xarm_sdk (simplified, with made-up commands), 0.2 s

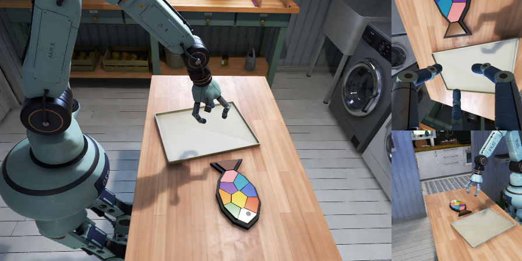R 448 128 1015, 30 12 -95, -85 48 -21, 65, tips 0 -40 146, 35 21 146, -35 20 146. Base. Camera 356 -583 1604, 4 73 -69, 100 -2 3
arm.set_servo_cartesian([448.3, 127.8, 1014.8, -167.8, 14.0, -116.6])
arm.set_gripper_position(390)
arm.move_thumb(0.0, -40.1, 146.3)
arm.move_index(35.4, 20.7, 146.2)
arm.move_middle(-35.2, 20.3, 146.3)
base.move(0.0, 0.0, 0.0)

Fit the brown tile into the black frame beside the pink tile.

arm.set_servo_cartesian([420.8, 159.1, 1058.4, -163.7, 20.5, -117.9])
arm.move_thumb(0.0, -40.2, 146.3)
arm.move_index(35.7, 20.0, 146.2)
arm.move_middle(-35.1, 20.2, 146.3)
base.move(0.0, 0.1, 0.0)
